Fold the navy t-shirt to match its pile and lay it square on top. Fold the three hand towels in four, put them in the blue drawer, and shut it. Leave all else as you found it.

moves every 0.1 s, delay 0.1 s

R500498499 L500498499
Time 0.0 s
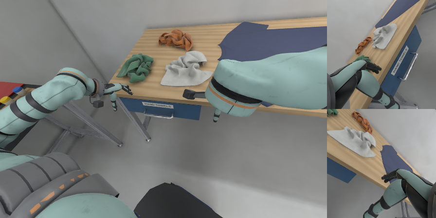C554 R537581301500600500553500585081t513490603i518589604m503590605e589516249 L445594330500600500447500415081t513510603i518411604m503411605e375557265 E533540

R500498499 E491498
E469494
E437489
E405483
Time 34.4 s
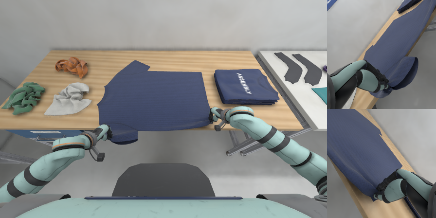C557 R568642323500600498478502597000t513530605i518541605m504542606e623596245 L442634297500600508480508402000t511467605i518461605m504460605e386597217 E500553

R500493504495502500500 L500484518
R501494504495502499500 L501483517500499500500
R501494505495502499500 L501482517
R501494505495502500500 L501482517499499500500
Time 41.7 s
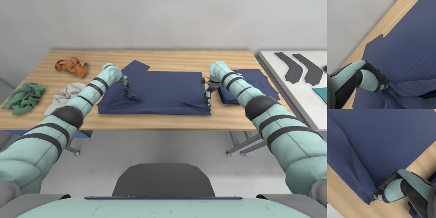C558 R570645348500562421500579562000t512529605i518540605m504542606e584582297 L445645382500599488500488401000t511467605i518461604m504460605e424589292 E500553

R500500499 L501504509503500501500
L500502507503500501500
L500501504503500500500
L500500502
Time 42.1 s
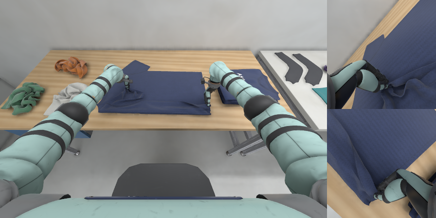C558 R569646348500562421500579562000t512530605i518540605m504542606e583581298 L445648386500600492500492400000t511467605i518461605m504459605e429587295 E500553

hold
L500498498
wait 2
Ri497480489
Rt503525488i498487493m500494495 Lt504477489i498512494m500504497
R500498499t501508496i500503500m500506499 L500498499t502497497i500493501m500491500
Rt500493499i499511500m500513500 Lt502513500i500482501m500484501
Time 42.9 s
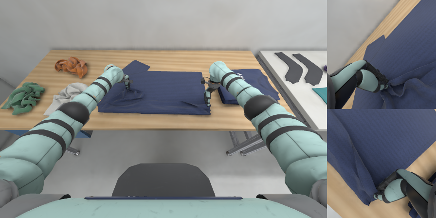C558 R570646348500562421500579562000t512530605i518540605m503542606e583581298 L445648387500600493500493400000t511467605i518461605m503459605e429587296 E500553

Rt500490500i500517501m501512500 Lt502517500i500479500m501481500
Rt500487501i499517500m501513500 Lt502517501i500482499
Rt500493501i500510500m500507500 Lt500508500i500492499m500494499
Rt500498500i500503499m500503500 Li500498500m500499500
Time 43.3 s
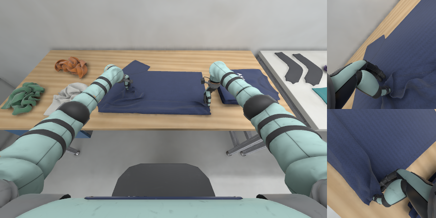C558 R570646348500562421500579562021t512522604i518556606m504555605e582581298 L445648387500600493500493400027t513480604i518441605m504440605e430587296 E500553

Ri500499500
R499497498
R499497499 L500497499
R500497500
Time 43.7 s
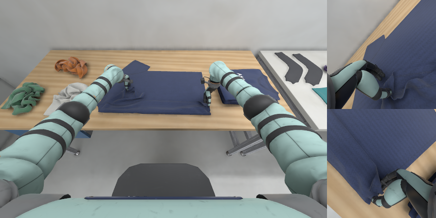C558 R569645348500562421500579562026t512520604i518558605m504559605e582581298 L445648387500600493500493400031t512483604i518439605m504439605e430587296 E500553

R500497500 L500498499t500499500
R500497499 L500498499
R500497499 L500497499
R500497500 L500497499
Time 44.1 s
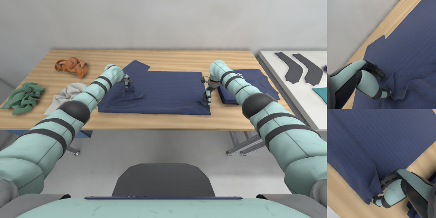C558 R570645349500562421500579562026t512520604i518558605m504559605e581580299 L445648387500600493500493400030t513482604i518439605m504439605e430586296 E500553

L500497499
R499497499
L501497499
hold
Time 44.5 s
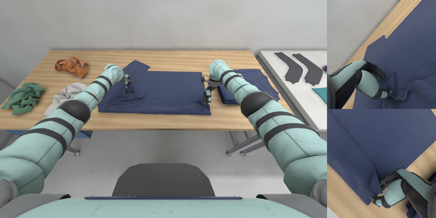C558 R569645350500562421500579562026t512520604i518558605m504559605e580579300 L445648388500600493500493400030t513482604i518439605m504439605e431586296 E500553

hold
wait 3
L499498497
hold
R500497497
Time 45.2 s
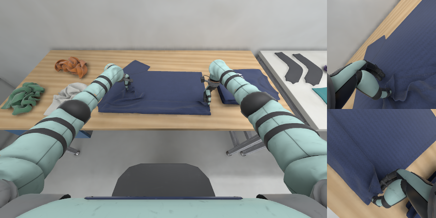C558 R569645350500562421500579562026t512520604i518558605m504559605e580579300 L445648388500600493500493400030t513482604i518439605m504439605e431586297 E500553

hold
hold
R499497501503500500500 L501496500501500500500
R499496504506500500500 L501494503503500500500
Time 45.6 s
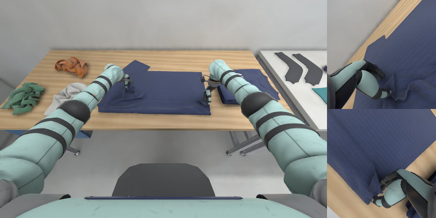C558 R570645350500562421500579562026t512520604i518558605m504559605e580579299 L445648388500600493500493400030t513482604i518439605m504439605e430586296 E500553

R500495507509500500500 L500491505505500500500
R501493509512500500500 L500490507506500500500
R500492510513500501500 L500489507507500500500
R500492509513500501500 L500488505507500500500
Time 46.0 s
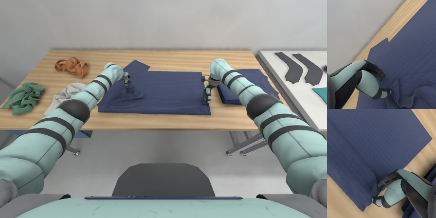C558 R569643354501571430500570571026t512520604i518558605m504559605e586581297 L445645391500600499500499400030t513482604i518439605m504439605e431585297 E500553

R500491508513500500500 L499489501507499500500
R500491507513500500500 L499488499506500500500
R500490507513500500500 L498488498504500500500
R501489506513500500500 L497487498504500500500
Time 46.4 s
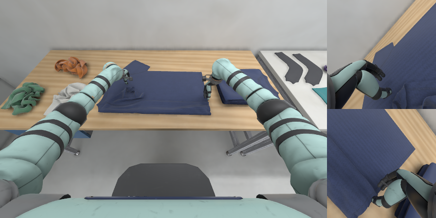C558 R569641359501584446500554584026t512520604i518558605m504559605e593582293 L445641393500600509500509400030t513482604i518439605m504439605e427587295 E500553

R501488506513501501500 L495487497504500500500
R501488506513500501500 L494487497503500500500
R502487506513500500500 L493486497503500499500
R503487505512500500500 L492487497503500499500
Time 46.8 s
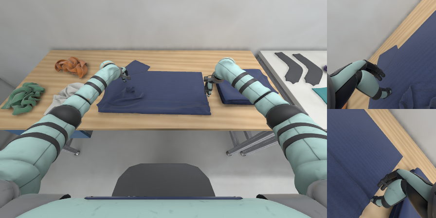C558 R570636363500593464500536593026t512520604i518558605m504559605e600583289 L443635393499599515500515401030t513482604i518439605m504439605e422588293 E500553

R503485504513500500500 L490486497503500500500
R504485504513500500500 L489485496503500500500
R504484504513500500500 L488485495503500500500
R503483503513500500500 L488485495504500500500
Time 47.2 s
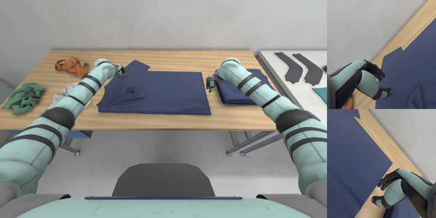C558 R571631366500598483500517598026t512520604i518558605m504559605e606583285 L439630392500598519500519402030t513482604i518439605m504439605e417589290 E500553

R504482502513500500500 L487484494504500500500
R504483501512500500500 L487485493503500500500
R503485501510500501500 L489487494502500500500
R502489500507500500500 L491491495502500500500
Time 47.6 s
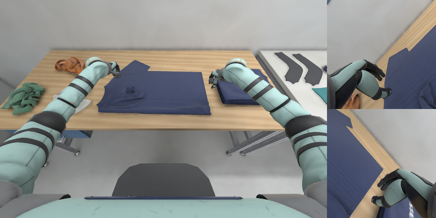C558 R573624369500600502500498600026t512520604i518558605m504559605e611583280 L434624390500597524500524403030t513482604i518439605m504439605e410589286 E500553

R502494500504500500500 L495495497
hold
L500498499
hold
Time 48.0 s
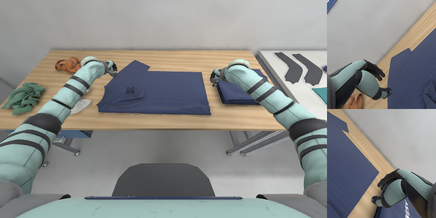C558 R574621369500600509500491600026t512520604i518558605m504559605e613584278 L431622389500597526500526403030t513482604i518439605m504439605e408589285 E500553

hold
hold
L500498499
R500499500 L500499500
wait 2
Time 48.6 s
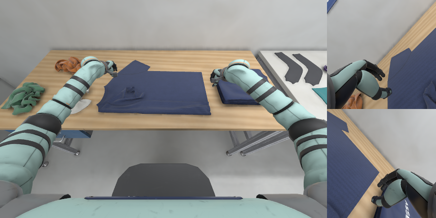C558 R574621370500600509500491600026t512520604i518558605m504559605e613584278 L431622390500597526500526403030t513482604i518439605m504439605e408588285 E500553

hold
B501500499
B508501490
B520502474
B532502458
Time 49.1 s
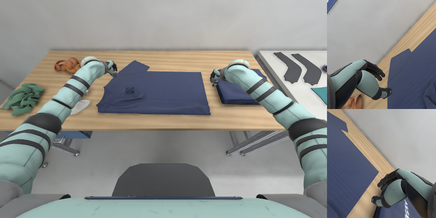C557 R574621370500600509500491600026t512520604i518558605m504559605e613584280 L431621390500596526500526404030t513482604i518439605m504439605e408589287 E500553

B542502446
B548502439
B549502437
B544502443
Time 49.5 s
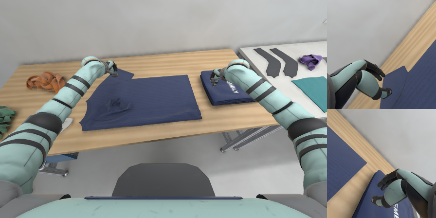C558 R574622370500600509500491600026t512520604i518558605m504559605e613584279 L432622390500597526500526403030t513482604i518439605m504439605e409588286 E500553

B536502454
B524502469
B510501486
hold
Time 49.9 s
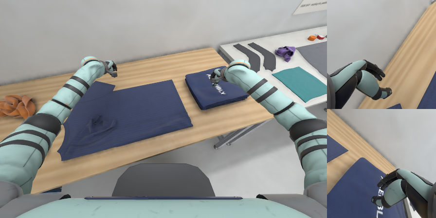C558 R574622368500600508500492600026t512520604i518558605m504559605e613583276 L431622388499597526500526403030t513482604i518439605m504439605e408588282 E500553

hold
hold
hold
hold
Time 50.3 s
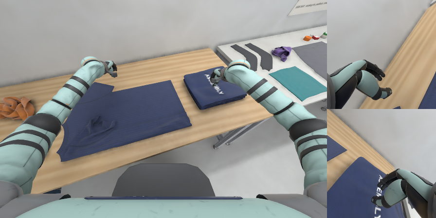C557 R574621370500600509500491600026t512520604i518558605m504559605e613584280 L431621390500596526500526404030t513482604i518439605m504439605e408589286 E500553

hold
hold
hold
hold
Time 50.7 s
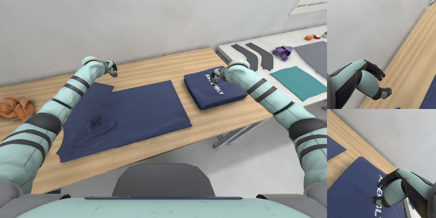C558 R574622369500600509500491600026t512520604i518558605m504559605e613584278 L431622389500597526500526403030t513482604i518439605m504439605e408588285 E500553

L500498499
R500498500
Re500503503 Le500503502
Re502506503 L500497499e498507503
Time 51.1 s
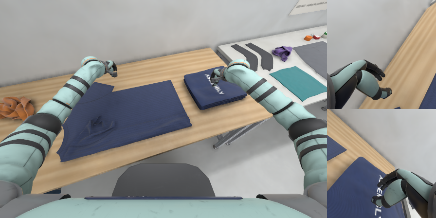C558 R574621370500600509500491600026t512520604i518558605m504559605e613584279 L431622390500597526500526403030t513482604i518439605m504439605e408588285 E500553

Re503508504 Le496510504
R499496499e504509505 Le495511504
Re504510506 L500497499e495513505
R500497499e505511507 Le495515506
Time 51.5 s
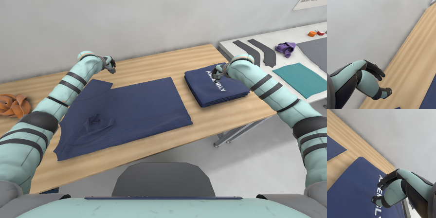C559 R574616367500600509500491600026t512520604i518558605m504559605e614581278 L431616387500597526500526403030t513482604i518439605m504439605e406587284 E500553

Re505512507 Le495515506
Re504512507 Le495515507
Re504511508 Le495514507
Re504511508 Le495515508
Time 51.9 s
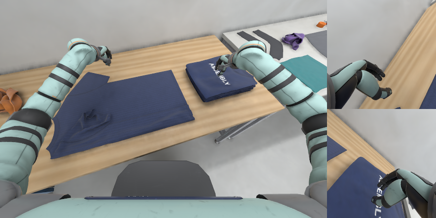C561 R574606363500600509500491600026t512520604i518558605m504559605e617577275 L431606383500597526500526403030t513482604i518439605m504439605e404584282 E500553

R500498499e504512508 L500498499e495515508
Re503511508 Le496514508
R500498499e502509507 Le497511507
Re501507506 L500498498e498509506
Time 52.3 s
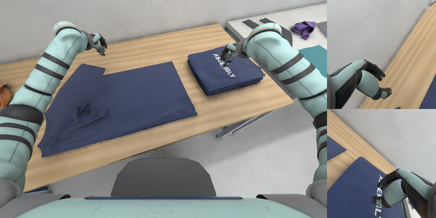C563 R574595358500600509500491600026t512520604i518558605m504559605e619571273 L431596378500597526500526403030t513482604i518439605m504439605e401580279 E500553

R500499499e501505505 L500499498e499507505
Re500504504 Le500504504
hold
hold
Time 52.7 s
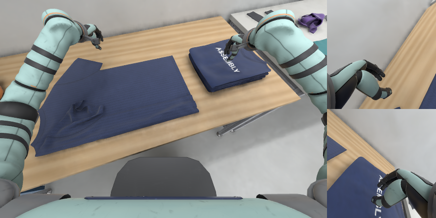C564 R574590355500600509500491600026t512520604i518558605m504559605e620568272 L431590375500597526500526403030t513482604i518439605m504439605e400578278 E500553

hold
hold
hold
R492499502500499500500t500498500i500502500m500502500 L495500500499499500500
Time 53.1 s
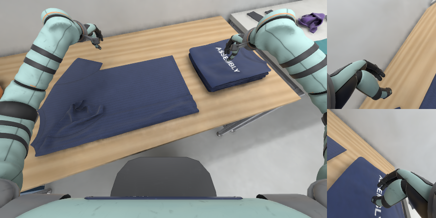C564 R574590355500600509500491600026t512520604i518558605m504559605e620568272 L431590375500597526500526403030t513482604i518439605m504439605e400578278 E500553

R483499505 L489500500499497500500
R474500509499498500500i500502500 L482500501498495499500
R467500512499497500500 L477501501497494499500
R464501513499497500500 L475503502497493499500
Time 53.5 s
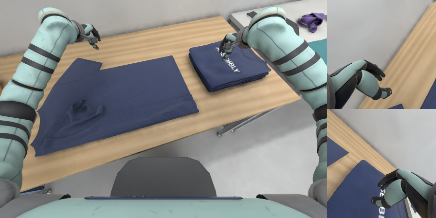C564 R567590358500600508498492600029t512519604i518560605m504560605e616569277 L427591376499597524504524403030t513482604i518439605m504439605e399577278 E500553

R465502514499496500500 L476504502497493499500
R466503514500496500500 L476505502497493500500
R465503514500497500500 L476506502496492500500
R466504515499496500500 L476508502496492499500
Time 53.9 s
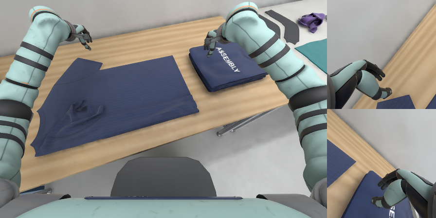C564 R552592364500600506493494600029t512518604i518560605m504560605e604570286 L416593377498598519515519403030t513482604i518439605m504439605e398576278 E500553

R467506515499496500500 L476510502496492499500
R467507515500496500500 L476511502496491500500
R468508516500496500500 L476512503496491500500
R469511517500496501500 L476513504497492500500
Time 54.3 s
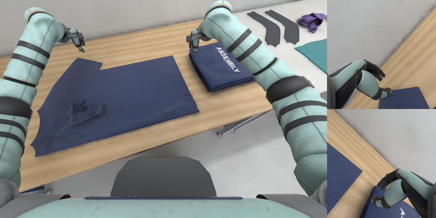C564 R537595371500600504487496599029t512518604i518560605m504560605e590570294 L405598378498599512528512405030t513482604i518439605m504439605e398574279 E500553

R471514517500497501500 L477515503497493499500
R475518516500499500500 L479517502497494499500
R478524514 L481518503497495500500
R482528512 L484520503498496500500
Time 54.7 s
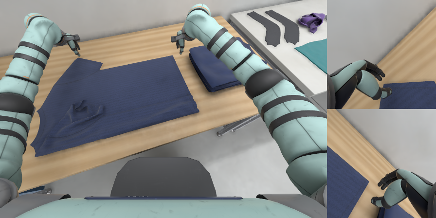C564 R524602379500600502483498598030t512518604i518560605m504560605e575569298 L395605380499600506538507408030t513482604i518439605m504439605e401573281 E500553

R485529511 L487521502498496499500
R489524509 L490516501
R493517506 L493511500499498500500
R498508502 L497505499
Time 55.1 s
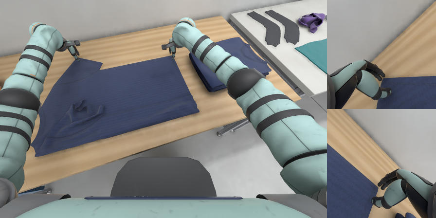C564 R516614385500600502483498598030t512518604i518560605m504560605e563570299 L388615381500600503543503410030t513482604i518439605m504439605e404573284 E500553

R501501499500500500500
hold
hold
hold
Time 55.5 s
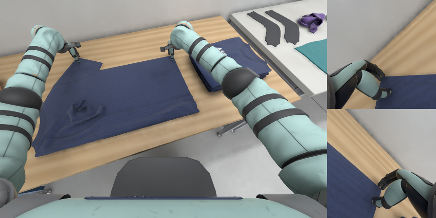C564 R515616386500600502483498598030t512518604i518560605m504560605e559569299 L387617382500600502544502410030t513482604i518439605m504439605e405572285 E500553

hold
R502499497
L502497498
R502498498
L502498498
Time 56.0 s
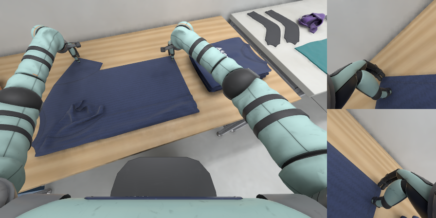C564 R515617386500600502483498598030t512518604i518560605m504560605e560570299 L387617381500600502544502410030t513482604i518439605m504439605e405572285 E500553

hold
hold
R501502498 L500501498
R501505498 L499504497
R501507498 L499506497
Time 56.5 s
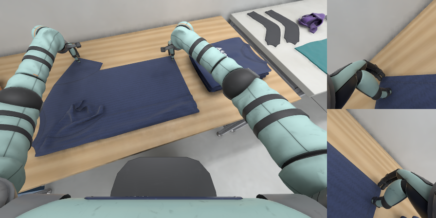C564 R515617386500600502483498598030t512518604i518560605m504560605e560570299 L387617382500600502544502410030t513482604i518439605m504439605e406573285 E500553

R501506498 L500506498
R501503498 L501503498
hold
hold
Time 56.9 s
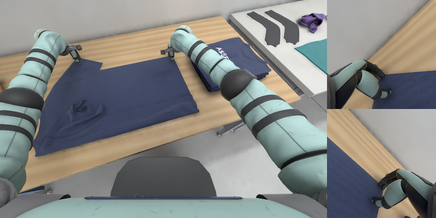C564 R515620386500600502483498598029t512518604i518560605m504560605e558570299 L386620382500600502544502410030t513482604i518439605m504439605e406573286 E500553

L501500499
Rt500502500i500497500m500498500 Lt500499501i500502501m500503500
R501501498t500505500i500495500m500495500 L502500498t500496500i500504500m500505500
R501501497i500495500 L502500497i500505500m500505500
R502501496i500494500m500495500 L502501496t500495500i500506500m500505500
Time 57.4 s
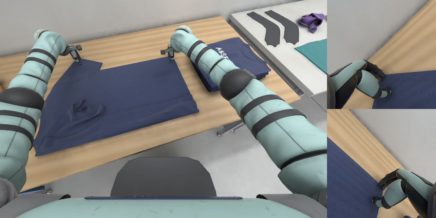C564 R515620386500600502483498598027t512519604i518558605m504559605e558570299 L386620382500600502544502410027t513481605i518440606m504442605e406573286 E500553

R502501496t501504500i500494500m500495500 L502501496i500505500m500505500
R502501496t501504500i500494500m500495500 L502501496t500496500i500505500m500505500
R502501496i500494500m500495500 L502501497t500496500i500506500m500505500
R501501496t500503500i500494500m500495500 L502501497t500496500i500506500m500505500
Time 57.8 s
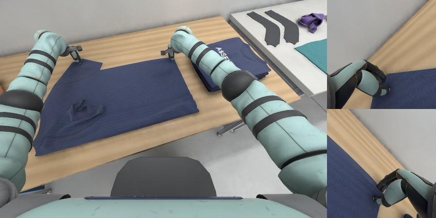C564 R515620385500600502483498598015t513524604i518551606m504553605e560571299 L387620381499600502544502410016t513476604i518447606m504448605e405574285 E500553

R501501496t500503500i500494499m500495500 L502501496t500496500i500506500m500505500
R501501496t500503500i500493499m500495500 L502501496t500495500i500506500m500506500
R501501496t500503500i500494499m500495500 L502501496t500495500i500506500m500506500
R501501496t500503500m500496500 L502501496t500495500i500507499m500506500
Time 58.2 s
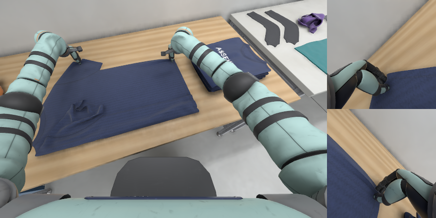C564 R516620384500600502483498598005t512528604i518545605m504546605e562572298 L387620380499600503544503410006t513472604i518453606m504453606e404575283 E500553

R502501496t500504500i500495498m500495500 L502501496t500495500i500507498m500506499
Ri500495498m500495500 Lt500495500i500506498m500505499
Rt500502500i500499500m500495500 Lt500494500i500503499
Rt501507498i499496499m500498499 Lt501494498i499505498
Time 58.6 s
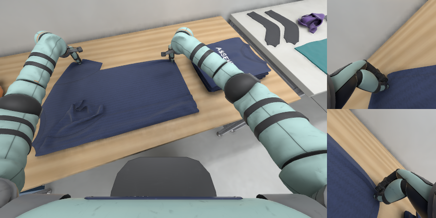C564 R516620383500600503483497598001t512529605i518543605m504542606e563573298 L388620379499600503544503410000t512468605i519457606m504460605e403576282 E500553

Rt502519493i498488495m500494496 Lt502482492i497514494m500506497
Rt504530486i497481490m501491494 Lt504471485i496521489m501510494
Rt504532484i498479489m501490494 Lt504468483i495523488m501510494
Li494520489
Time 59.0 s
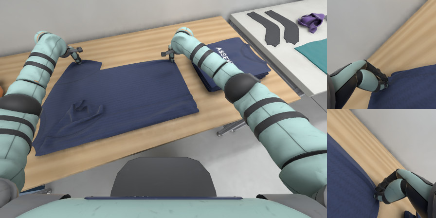C564 R516620383500600502483498598000t513530604i518541605m502541605e563573298 L388620379500600502544502410000t512465604i521459605m503464604e403576282 E500553

Lt505473485
R501501499 Li495523488
Rm502491495
Lm501509495
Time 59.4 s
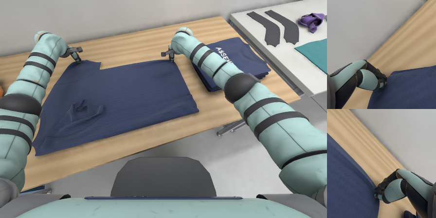C564 R516620383500600502483498598000t513531604i517542605m503540604e563573298 L388620379500600503544503410000t512459603i520456606m504463604e403576282 E500553

R501498498501500500500t504530484i498479489 L500497498
R501495498501499501500 L501492497501500501500
R502491497502499501500 L501485495502501501500
R502486496503499501500t504531485m502490495 L502479493
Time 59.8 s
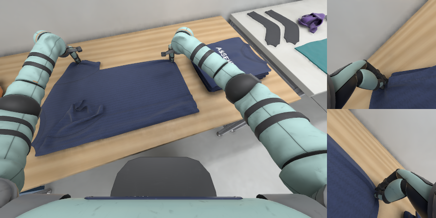C564 R516619383499600503482497598000t513532604i518541605m502540605e564573297 L388619378499600503544503410000t512457602i518462604m503464604e402576281 E500553

R502485496504499501500 L503477491502501501500
R502488495504499501500t504531484i497479488 L504478490503502501500t505479487
R502490495503498501500i497478488m502489494 L503479488503502501500
R503491495503498501500 L504481487503502501500
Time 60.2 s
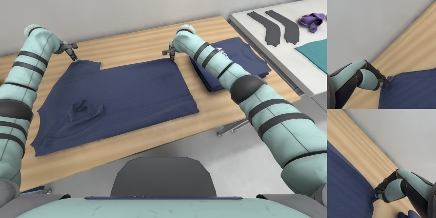C564 R516614382498600509481491598000t513532604i518542605m503540605e569574297 L388610375498600507542507409000t512456602i518462604m503464604e397576277 E500553

R502492494504499502500 L504482486502502501500t501508503i500496501m500494501
R502493494504499502500 L505482484502502501500
R503493494503499501500t504531484e509500499 L505483483503502501500m500495501e488497487
R503493493503499501500 L505483484503502501500t502489494i498512495m500503498
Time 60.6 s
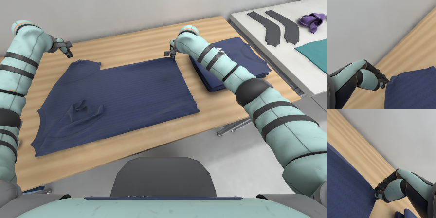C564 R517611380496599514479485597000t513533604i518542605m502539605e573576296 L390603369496599511539512409000t512457602i518459605m503461604e392576270 E500553

R503493493503499501500 L505484484502502500500t501494496i499508497m500502499
R503493493504499501500 L505485483502501500500t500503500i501502500m500499501
R503494493504499501500 L506486482502501501500t500507501i502499500m500498501
R503494492503498501500 L506486481502501501500t499506501i501498501
